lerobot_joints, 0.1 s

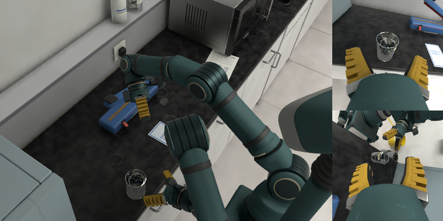R joints -10 56 -29 64 28 111 126, 561 -157 243, -65 49 -58, -36 48 80, 66. L joints -42 61 -2 144 44 -86 -1, 416 -16 116, 93 0 -37, 0 -100 0, 83. Torso joints 110. Camera 97 490 1197, 33 -57 -75, -83 -56 5
{"right_j1.pos": -9.5, "right_j2.pos": 55.9, "right_j3.pos": -28.7, "right_j4.pos": 63.8, "right_j5.pos": 28.2, "right_j6.pos": 110.6, "right_j7.pos": 125.9, "right_grip.pos": 76, "left_j1.pos": -41.9, "left_j2.pos": 61.4, "left_j3.pos": -2.1, "left_j4.pos": 144.2, "left_j5.pos": 44.0, "left_j6.pos": -86.1, "left_j7.pos": -1.5, "left_grip.pos": 95, "t1.pos": 110.4}

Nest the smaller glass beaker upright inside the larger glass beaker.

{"right_j1.pos": -9.5, "right_j2.pos": 55.9, "right_j3.pos": -28.7, "right_j4.pos": 63.8, "right_j5.pos": 28.2, "right_j6.pos": 110.5, "right_j7.pos": 125.9, "right_grip.pos": 74, "left_j1.pos": -43.0, "left_j2.pos": 58.4, "left_j3.pos": -1.0, "left_j4.pos": 146.2, "left_j5.pos": 46.2, "left_j6.pos": -85.6, "left_j7.pos": -2.3, "left_grip.pos": 95, "t1.pos": 110.4}
